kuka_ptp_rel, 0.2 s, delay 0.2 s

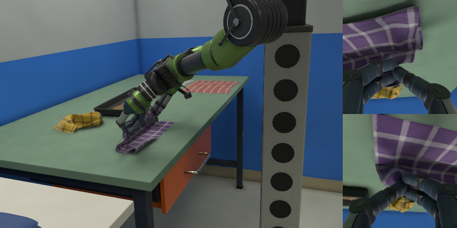R joints -57 -24 98 -53 -89 -25, 335 -102 866, 58 9 -81, -23 97 -6, 0, tips 0 1 143, 12 12 145, -12 12 145. L joints -37 -30 102 -59 -61 -42, 361 138 867, 54 -22 -81, 45 89 7, 0, tips 0 -1 143, 12 -13 146, -12 -13 145. Torso joints 787. Base. Camera -69 1060 1204, 27 -92 -28, -96 -27 -5

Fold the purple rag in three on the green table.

R: PTP_REL {A1 -5.89, A2 0.68, A3 -3.72, A4 -0.16, A5 -3.33, A6 7.08}
L: PTP_REL {A1 -6.26, A2 -0.32, A3 -3.38, A4 -2.93, A5 -4.09, A6 9.17}
